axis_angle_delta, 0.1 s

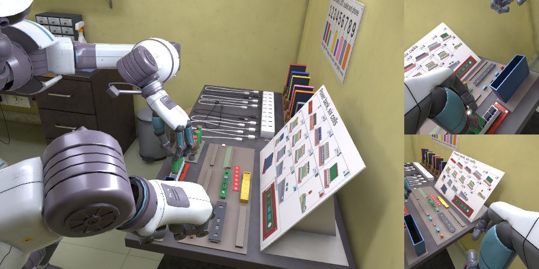R 755 -355 169, -17 25 -95, 85 52 -1, 11, tips 24 36 133, 26 80 135, 9 54 92. L 663 -19 104, 5 1 -100, -94 35 -4, 8, tips 22 -44 153, 30 -72 154, 6 -72 155. Base. Camera 855 -712 578, -14 86 -50, 98 18 4

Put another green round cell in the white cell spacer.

right thumb: 0.0 -0.1 0.0; index: 0.0 0.0 0.0; middle: 0.0 0.0 0.0
left position: 0.0 0.0 -0.1; gripper: 0.0; thumb: 0.1 -0.8 -0.3; index: 0.0 0.4 -0.1; middle: 0.0 0.3 -0.1
base: 0.0 0.0 0.0
